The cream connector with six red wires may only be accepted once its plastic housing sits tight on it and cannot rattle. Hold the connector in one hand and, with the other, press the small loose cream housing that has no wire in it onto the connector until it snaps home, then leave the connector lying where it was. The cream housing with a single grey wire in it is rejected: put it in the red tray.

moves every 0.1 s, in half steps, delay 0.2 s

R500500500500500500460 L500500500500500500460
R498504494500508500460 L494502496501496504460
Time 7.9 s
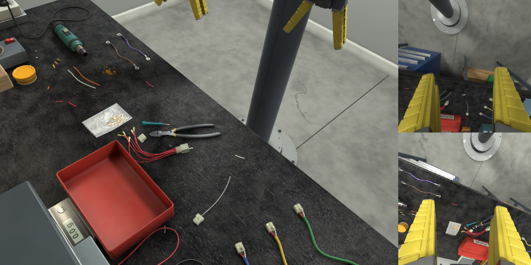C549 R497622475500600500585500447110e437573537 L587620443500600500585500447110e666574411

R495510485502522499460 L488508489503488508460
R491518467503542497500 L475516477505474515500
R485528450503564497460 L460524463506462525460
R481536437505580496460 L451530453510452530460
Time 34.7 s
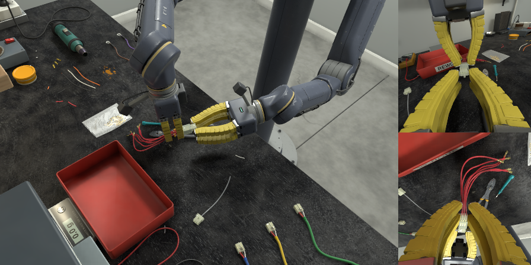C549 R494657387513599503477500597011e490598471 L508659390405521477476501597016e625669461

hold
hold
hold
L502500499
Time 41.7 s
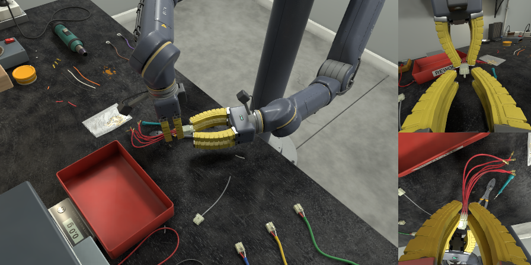C549 R494657387513599503477500597012e490598471 L507660389402510483483500599034e624668460

R500502500 L522496503
R500516500501496502500 L535486499
R500534500501492502500 L539474491
R502558499499486504500 L532462483
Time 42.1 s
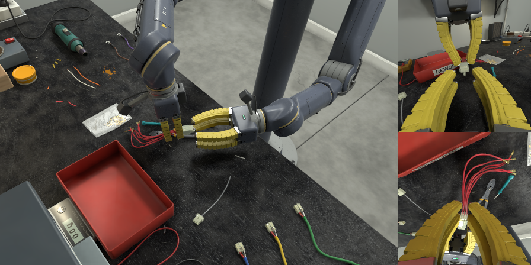C549 R494657387513599503477500597012e490598471 L510659389402510483483500599034e626669461

R502574499499484504500 L520458477
R500572500499488504500 L508468480
R498558501499492503500 L504480488
R500534500 L499492498
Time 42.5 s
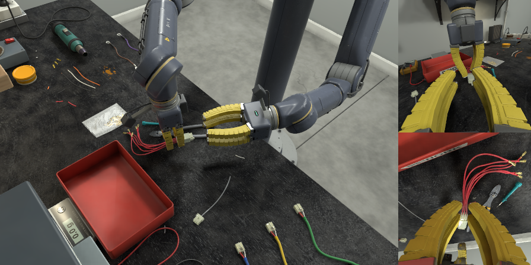C549 R494668387511599504468499595012e494603470 L516653387402510483483500599034e632668457

R500520500500498500521
hold
L500500500
hold
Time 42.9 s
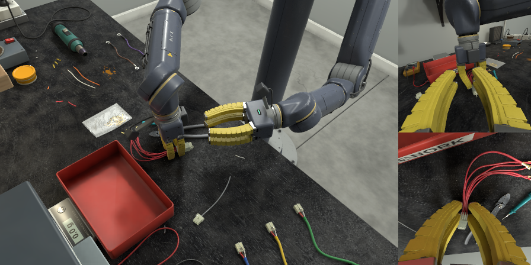C549 R494676387510599504465499594012e497607470 L516650385402510483483500599034e632667456

R500500500
hold
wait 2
R500486500
R500468500 L499500498499500498500
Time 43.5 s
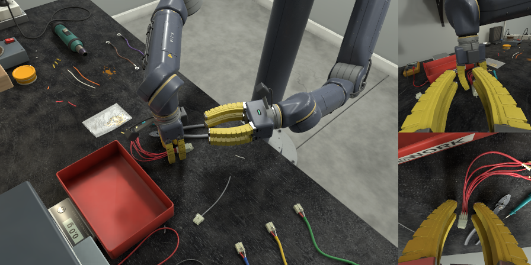C549 R494676387510599504465499594034e497607470 L516650385402510483483500599034e632667456

R498446501 L499502492501498496500
R497440503 L500504481504492492500
R497448503 L499510465506484487500e487490492
R494466506 L499512448511478482500e478482486
